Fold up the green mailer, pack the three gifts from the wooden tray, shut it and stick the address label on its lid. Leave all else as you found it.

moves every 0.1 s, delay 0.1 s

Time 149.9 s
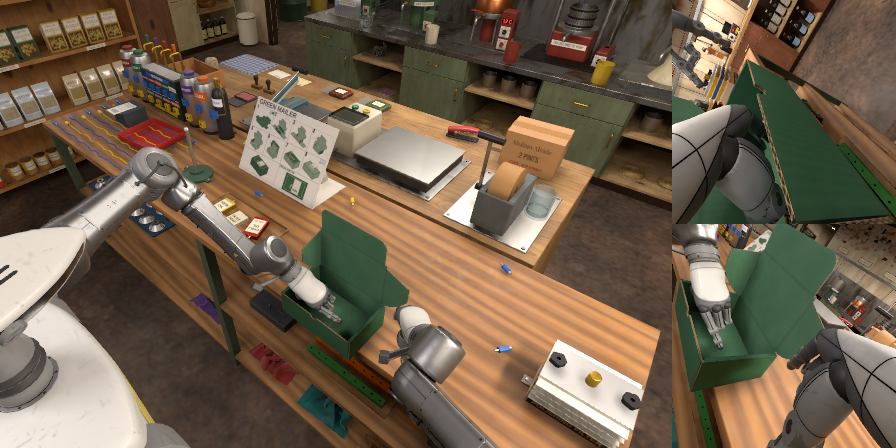C541 R539701380493599516497484599072t509490633i516610635m506547580r489543571e559628265 L492731425527592529425501566075t509511633i514386633m507453580r489456572e392633445

R525494507494490502500 Li504502501
R522495512494492502500 Li504502501
R519496515494492502500e502509525 Li505503502
R520497518494491503500e504527522 Lt500498501
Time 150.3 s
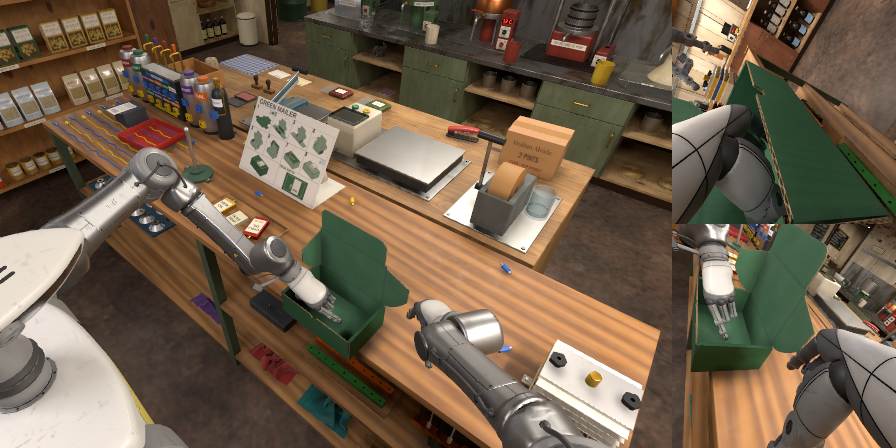C541 R550698382488599505481493598072t509490633i516610635m506547580r489543571e559612278 L492731425528592529425502566075t509511633i514387633m507453580r489456572e393633445

R526497526493489505500e502531539 Li506504502
R522496535493488506500
R496497537496491504500 Li507504502
R473498527 Lt500497501
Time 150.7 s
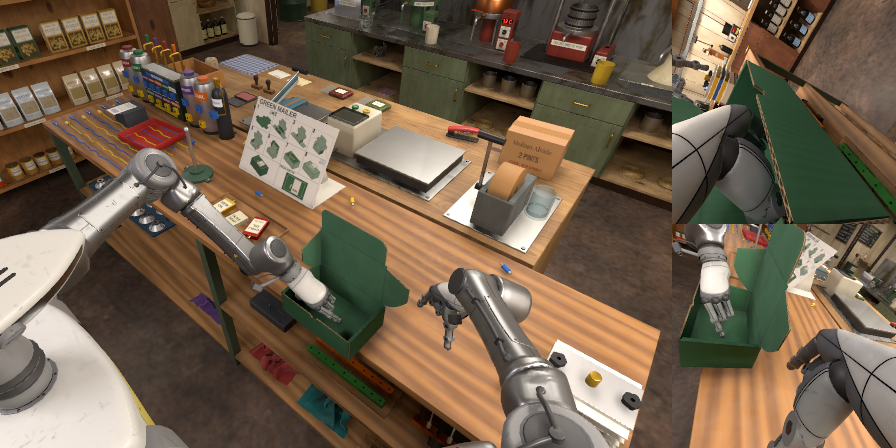C541 R558697394481598494466499594073t509490633i516610635m506547580r489543571e558623296 L492731425528592529425502566076t509512632i514387634m507453580r489456572e392634445

R465499500500501497500e499485495 Lt500496501i507504502
R466499477502503494500e502475476
R469500474503505490500 Li507505502
R469500483504505488500 Lt500496501
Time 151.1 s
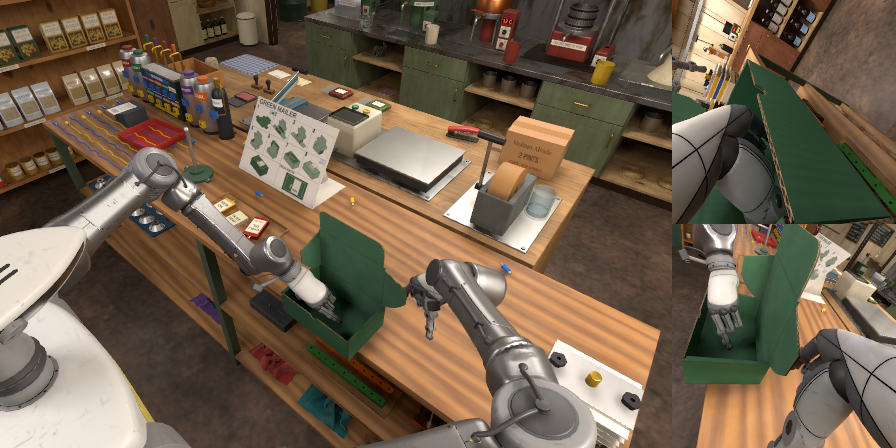C541 R547696394485599494466501594072t509490633i516610635m506547580r489543571e558617292 L492730425528592529425502566076t509511633i515387634m507453580r489456572e392633445

R466500493504504487500i501503499e497481494 Li508505502
R463500501504502487500e502507496 Lt501495502i508506503
R464500508505501486500 Li508508503
R470500516505499485500i502506498 Lt501495502i508509503
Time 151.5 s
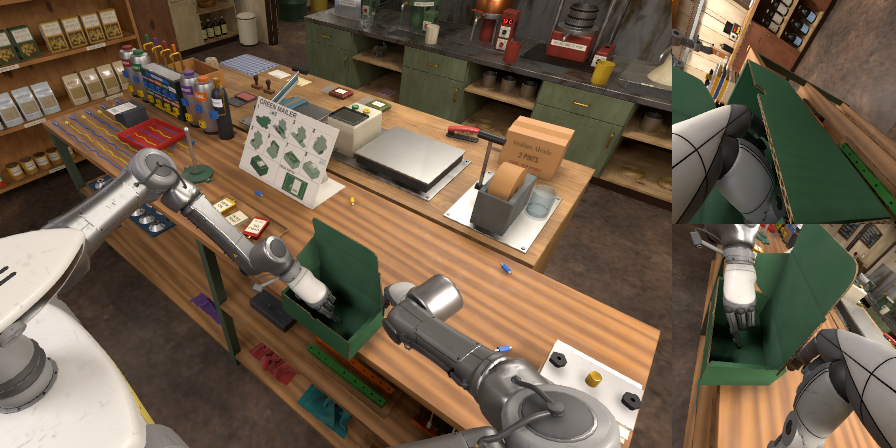C541 R534696389503600500472501596072t509490633i515609635m506547580r489543571e558610287 L492730425528592529424502565076t509511633i516386634m507453580r489456572e392634445

R475500524506495484500i502507498 Li508510503
R483501529506494483500 Lt501494502i507510503
R491502530506495483500i502508497 Li507512504
R497501527505496485500 Li507513504
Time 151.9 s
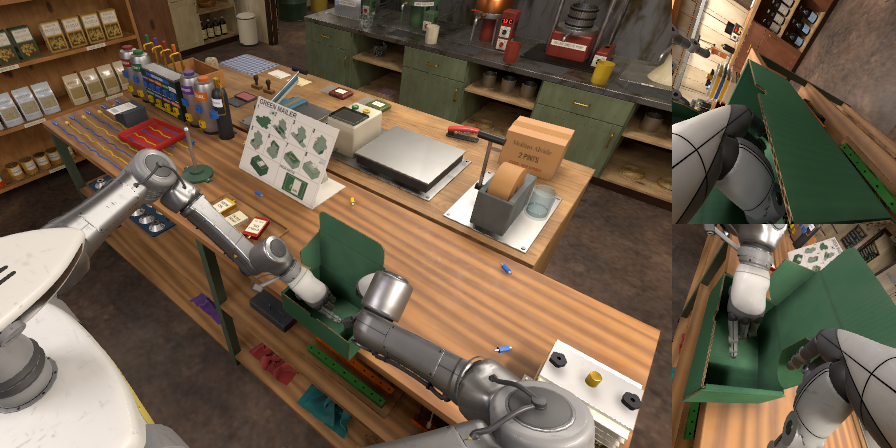C541 R524696400528595510468500595073t509490633i517611635m506547580r489543571e557621298 L492730425528592529424503565075t509511633i516387634m507453580r489456572e392634445

R500501521504497488500 Li507514504
R500501511503498493500 Lt501493502i507515504
Ri499507497
hold
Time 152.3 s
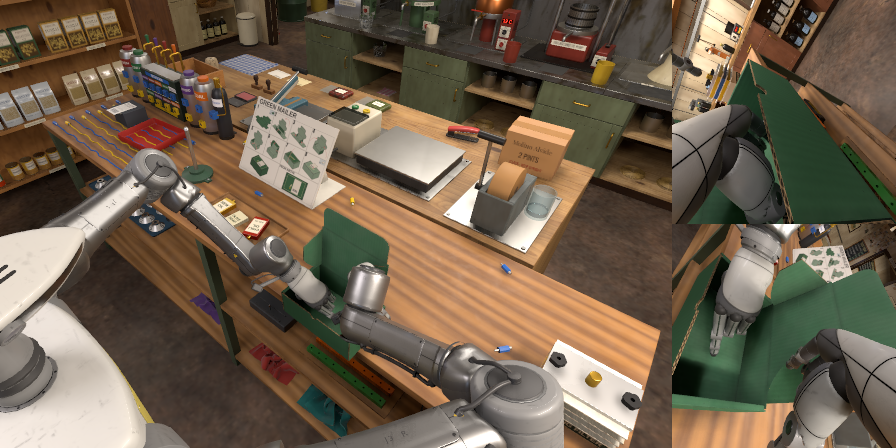C541 R524696407541590515464500593073t509490633i518611635m506547580r489543571e556624303 L492730425528592529424503565075t509512633i516387634m507453580r489456572e392634445

Ri498507497 Lt501492502
Ri498507497
Lt501491503
hold
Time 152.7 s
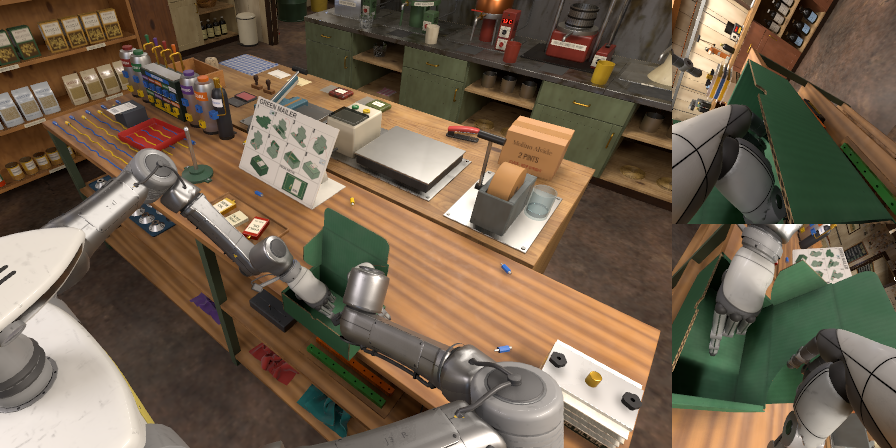C541 R524696407541590516464500593074t509490633i517613634m506547580r489543571e556624303 L492730425528592529424503565076t509512632i516387634m507453580r489456572e392634445

Ri499505498
Lt501490503
R500500499499501501500i499504498
R500499492498501505500i499501499
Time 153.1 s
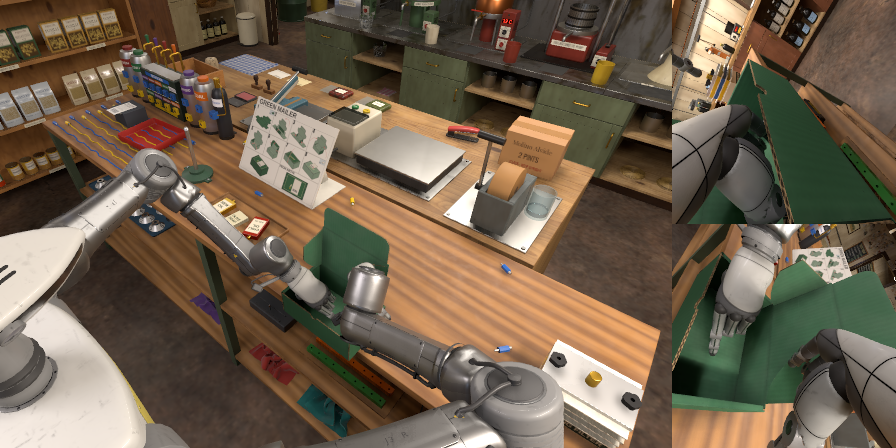C541 R524696407541590516464500593075t509490633i516616633m506547580r489543571e556624303 L492730425528592529424503565075t509511633i516387634m507453580r489456572e392634445

R501499485497502509500
R502499478496503513500i499501499e504486480 Lt501490503
R504499475495504516500
R509499476495505516500
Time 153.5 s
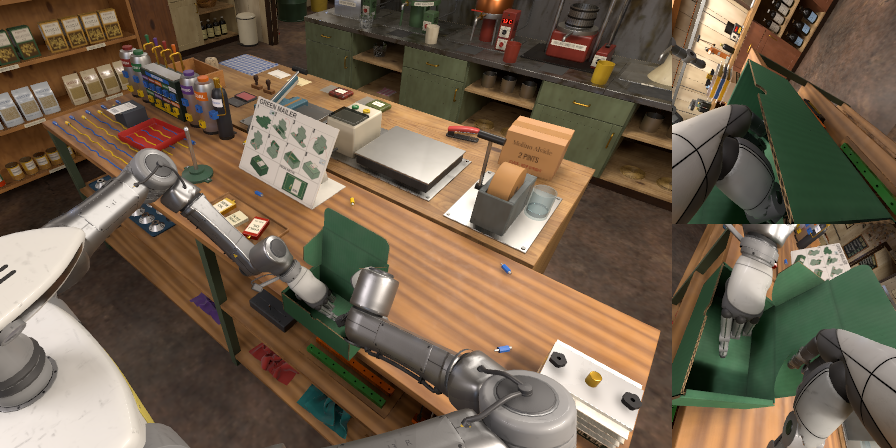C541 R524696399528595510467500594073t509490633i516611634m506547580r489543571e558619295 L492730425528592529424503565075t509511633i516387634m507453580r489456572e392634445

R514500479495506514500 Li507515504
R519499482496506512500i501503499
R520500482497505509500i501502499 L497508500
R519502473 L496498499
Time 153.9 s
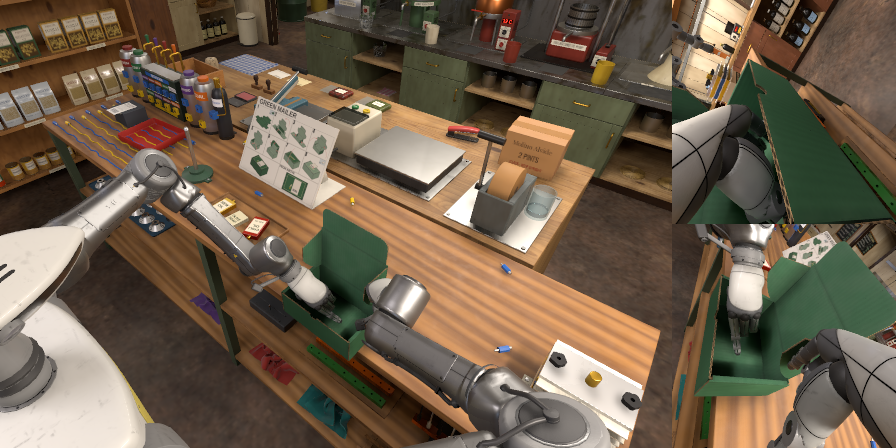C541 R530696390509600503475500597073t509490633i516611635m506547580r489543571e559614286 L492730425528592529424503565074t509510633i516387634m507453580r489456572e392634445

R514504465500498500500i500502499 L495484497500500502500i507515504
R502506462500491499500 L494466495500499501500
R489506466500485499500i500504499 L494452494500498500500t499505499i498498500
R479506476499482500500 L491449494499498500500t499508498i495489498
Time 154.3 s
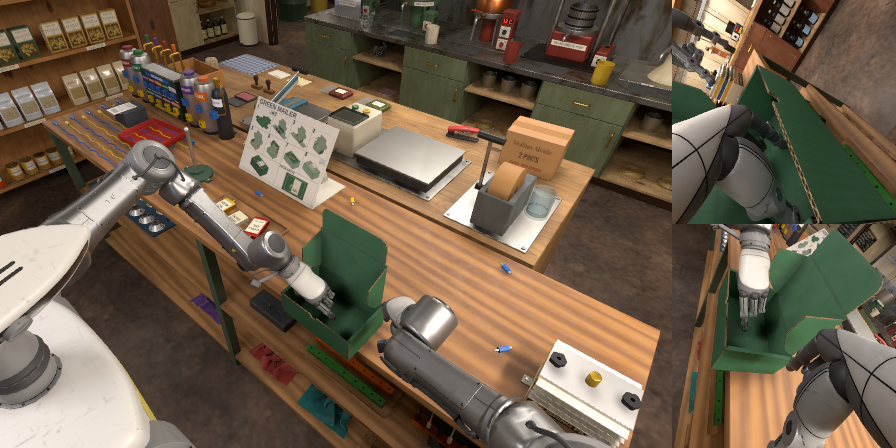C541 R535698379508600503471500596071t509490633i516608636m506547580r489543571e559612275 L491724425527592528424502565058t510502635i523401638m507453580r489456572e391626446

R474507484499482501500e497484510 L485455494498497500500i494489497
R472507489498482502500e497483517 L471469495497495502500t499504499i496493498e481464496
R472507490498482503500e497484520 L458482495495493504500e473472497
R470507489498482503500e497486521 L451490497493492505500e466480498
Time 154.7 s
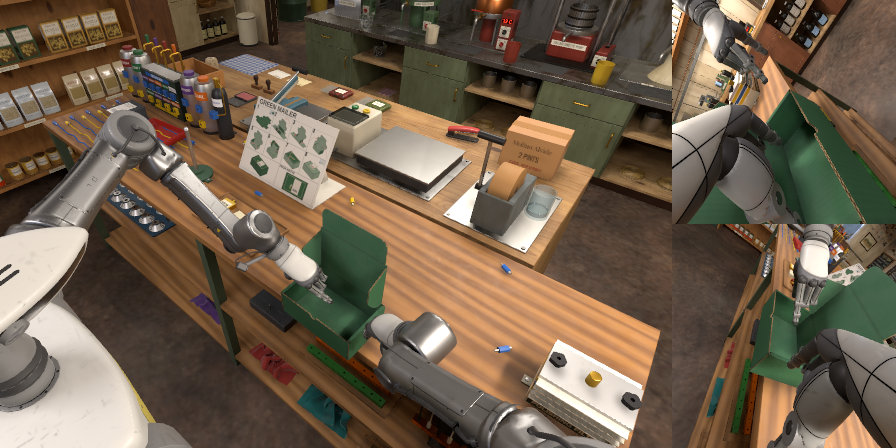C541 R526701370506600504447500585073t509490633i516612634m506547580r489543571e558607275 L484706422525593528421504561072t509509633i517390635m507453580r489456572e384609445

R470506488498482502500 L451493503493491505500e462485498
R471507488498483502500 L457495518492490505500e466487496
R473507490498484503500 L464496531492489505500
R479506491499486502500 L471497542492488505500
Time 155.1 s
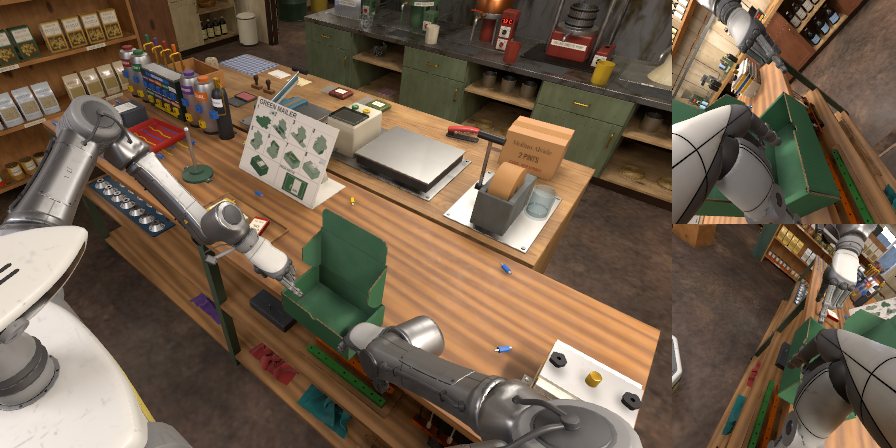C541 R514704365502600503427499568073t509490633i516612634m506547580r489543571e557603281 L465702424517596521413504549072t509510633i517390635m507453580r489456572e368601443

R485503494499490502500 L476497545492488505500
R491502496499495501500 L476497546492489505500
L477496545493489505500e494490496
L477496545493489504500
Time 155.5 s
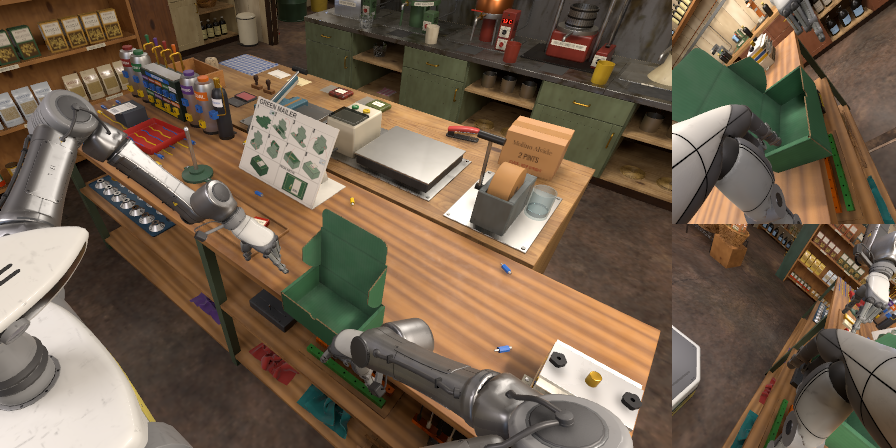C541 R508706363499600501418498557073t509490633i516612634m506547580r489543571e557606283 L453701442508599511406504534072t509510633i517390635m507453580r489456572e358598441

L479496542494490504500
L483497534495492503500e498502500
L488498523497494503500e498504501
L493499511499497502500e500505502
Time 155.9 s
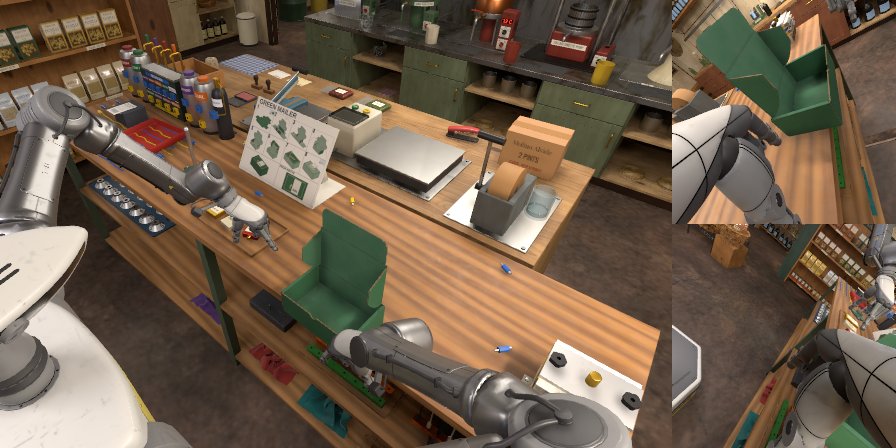C541 R507706363499600501418498557073t509490633i516612634m506547580r489543571e557606283 L443700460501600501402501518072t509510633i517390635m507453580r489456572e355596440

Le504503502
L500499498500500500500
hold
hold
